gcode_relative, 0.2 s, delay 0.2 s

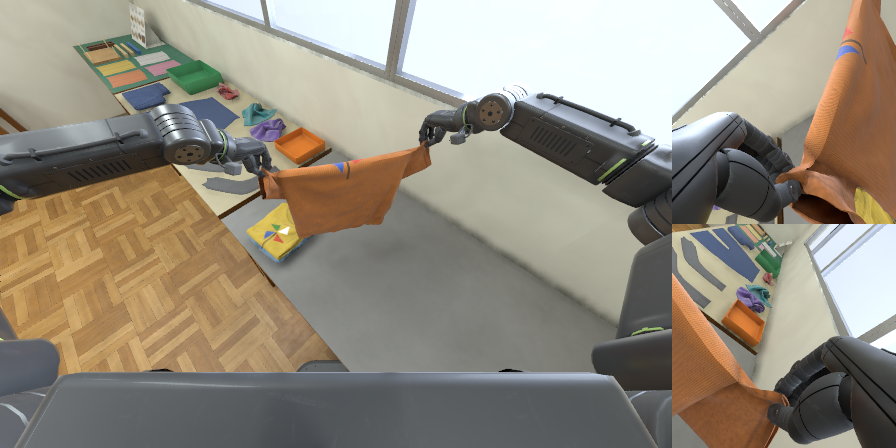R 658 -245 1217, 21 3 -98, 82 53 19, 0, tips 13 37 102, 18 47 105, 3 46 105, -11 42 102, -24 43 91. L 542 177 1217, 11 -6 -99, -87 48 -12, 0, tips 13 -37 102, 17 -50 106, 4 -48 104, -11 -43 102, -23 -46 92. Base. Head 0 54. Camera 128 0 1587, 58 0 -82, 0 -100 0

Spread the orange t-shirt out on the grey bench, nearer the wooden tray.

T1 G91 G1 X8.7 Y4.1 Z-5.5 A-0.7 B-0.8 C0.7 S0.0
T2 G91 G1 X-10.4 Y-3.1 Z-4.9
